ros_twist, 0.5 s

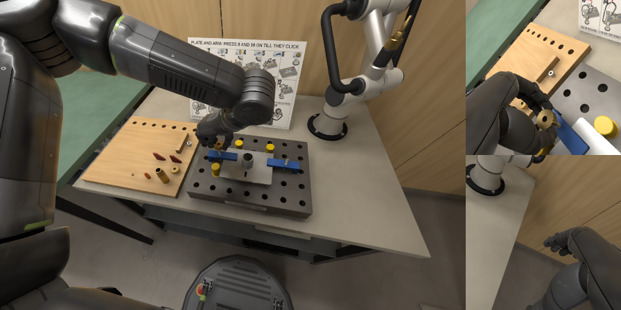R 348 -423 241, 0 0 -100, 99 -17 0, 96, tips 15 -12 123, 21 106 124, 4 106 125, -13 107 122, -28 104 102. L 450 130 127, 1 0 -100, -30 -95 0, 21, tips 15 -29 124, 24 -65 125, 6 -65 125, -10 -42 56, -22 -42 51. Base. Head 12 44. Camera 153 14 494, 58 15 -80, 20 -98 -4

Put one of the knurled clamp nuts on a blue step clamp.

right_twist: {linear: {x: 0.000, y: 0.000, z: 0.000}, angular: {x: 0.00, y: 0.00, z: 0.00}}
right_gripper: {position: 0.096}
right_thumb: {thumb_x: 0.000, thumb_y: 0.000, thumb_z: 0.000}
right_index: {index_x: 0.000, index_y: 0.000, index_z: 0.000}
right_middle: {middle_x: 0.000, middle_y: 0.000, middle_z: 0.000}
right_ring: {ring_x: 0.000, ring_y: 0.000, ring_z: 0.000}
right_little: {little_x: 0.000, little_y: 0.000, little_z: 0.000}
left_twist: {linear: {x: -0.001, y: 0.000, z: -0.006}, angular: {x: 0.02, y: 0.00, z: 0.01}}
left_gripper: {position: 0.007}
left_thumb: {thumb_x: 0.000, thumb_y: 0.000, thumb_z: 0.000}
left_index: {index_x: 0.000, index_y: 0.000, index_z: 0.000}
left_middle: {middle_x: 0.000, middle_y: 0.000, middle_z: 0.000}
left_ring: {ring_x: 0.000, ring_y: 0.000, ring_z: 0.000}
left_little: {little_x: 0.000, little_y: 0.000, little_z: 0.000}
cmd_vel: {linear: {x: 0.000, y: 0.000}, angular: {z: 0.000}}
head: {pan: 0.00, tilt: 0.00}
